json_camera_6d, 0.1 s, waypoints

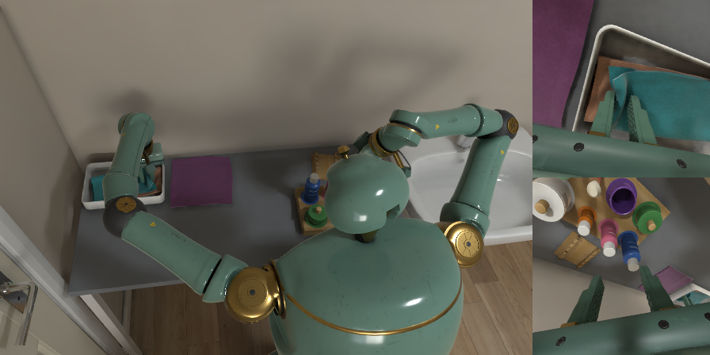R 220 -31 1026, -39 36 84, -56 63 -53, 48. L -362 -2 1190, -10 62 78, -96 15 -24, 19. Base. Camera 996, 6 -61 -79
{"right": {"position": [0.220, -0.031, 1.026], "rotation": [0.729, 0.683, 0.046, -0.560, 0.634, -0.533], "gripper": 0.048}, "left": {"position": [-0.362, -0.002, 1.190], "rotation": [0.266, 0.768, -0.583, -0.959, 0.147, -0.243], "gripper": 0.019}, "base": [0.000, 0.000, 0.000]}

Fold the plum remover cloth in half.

{"right": {"position": [0.220, -0.031, 1.026], "rotation": [0.729, 0.683, 0.055, -0.556, 0.636, -0.535], "gripper": 0.048}, "left": {"position": [-0.361, -0.012, 1.176], "rotation": [0.266, 0.768, -0.583, -0.959, 0.147, -0.244], "gripper": 0.019}, "base": [0.000, 0.000, 0.000]}
